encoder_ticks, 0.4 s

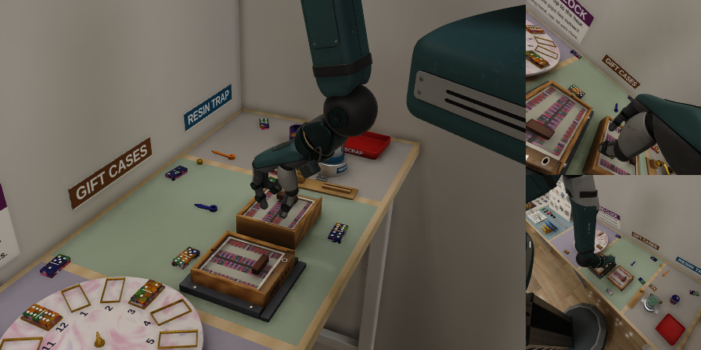R joints -19 70 125 -55 0, 429 139 86, 4 1 -100, 95 32 4, 12, tips 15 28 125, 15 66 126, 7 43 74. Torso joints 928. Base. Camera -210 597 599, 72 -49 -50, -57 -82 0
1837,2848,3475,1421,2049,12,15,28,125,15,66,126,7,43,74,928,0,0,2048

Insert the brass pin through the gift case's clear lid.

1971,2847,3393,1490,1879,12,15,27,125,15,66,126,7,43,74,928,0,0,2048
